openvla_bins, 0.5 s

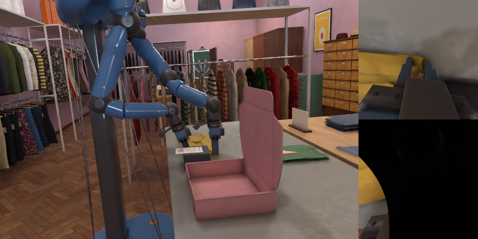R 46 159 1319, 38 90 20, 7 19 -98, 8. L 174 153 1318, 7 98 19, -4 19 -98, 28. Base. Camera 430, -7 -98 -19

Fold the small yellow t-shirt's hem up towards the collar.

128 128 128 128 128 128 20 128 127 130 128 128 129 52 128 128 128
